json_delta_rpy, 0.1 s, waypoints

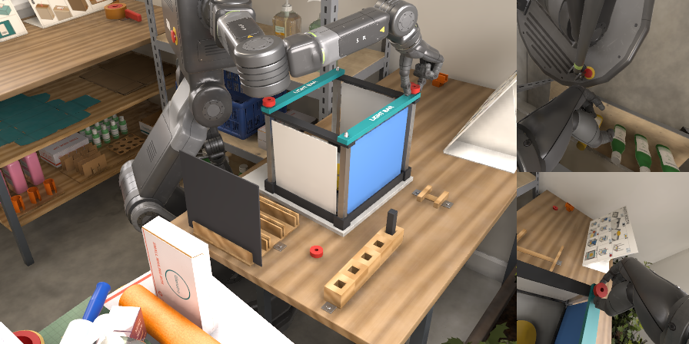R 373 -476 1069, 0 0 -100, 97 26 -1, 14, tips 14 27 124, 15 66 125, 7 45 62, -10 42 56, -22 41 51. L 55 308 388, 14 72 -68, -8 69 72, 27, tips 15 -17 124, 15 -76 126, 7 -44 74, -10 -40 66, -21 -39 59. Base. Camera -323 -1467 1629, 24 79 -56, 95 -32 -5

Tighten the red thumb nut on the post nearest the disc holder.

{"right": {"position": {"x": 0.5, "y": 0.4, "z": 0.1}, "rotation": {"roll": 0.1, "pitch": -0.3, "yaw": -44.6}, "grip": 0.00, "thumb": {"thumb_x": 3.2, "thumb_y": 9.8, "thumb_z": -2.6}, "index": {"index_x": 0.6, "index_y": -8.7, "index_z": -2.7}, "middle": {"middle_x": 0.0, "middle_y": 0.0, "middle_z": 1.4}, "ring": {"ring_x": 0.3, "ring_y": 1.1, "ring_z": 0.6}, "little": {"little_x": 0.5, "little_y": -0.2, "little_z": 0.0}}, "left": {"position": {"x": 0.3, "y": 0.3, "z": 0.2}, "rotation": {"roll": 0.0, "pitch": 0.1, "yaw": 0.0}, "thumb": {"thumb_x": 0.1, "thumb_y": -0.8, "thumb_z": 0.0}, "index": {"index_x": 0.3, "index_y": 0.2, "index_z": -0.7}, "middle": {"middle_x": 0.0, "middle_y": 0.0, "middle_z": 0.1}, "ring": {"ring_x": 0.1, "ring_y": 0.1, "ring_z": -0.7}, "little": {"little_x": 0.3, "little_y": 0.1, "little_z": 0.1}}, "base": {"forward": 0.0, "left": 0.1, "turn_left": 0.0}}
